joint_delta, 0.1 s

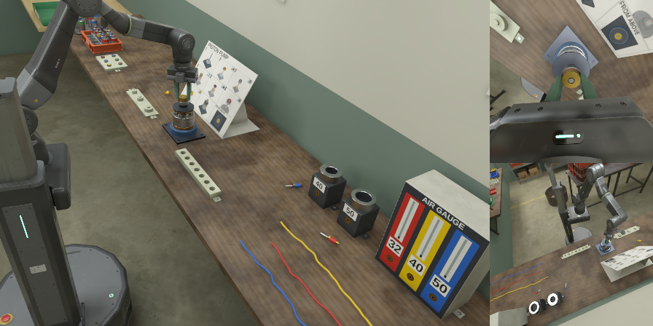R joints 70 45 64 0 70 -42, 204 -582 170, 0 0 -100, -47 -88 0, 35. Torso joints 493. Base. Camera -1232 -276 911, 75 -31 -58, -33 -94 8

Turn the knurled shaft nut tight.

R501503495502504773487 B500500500
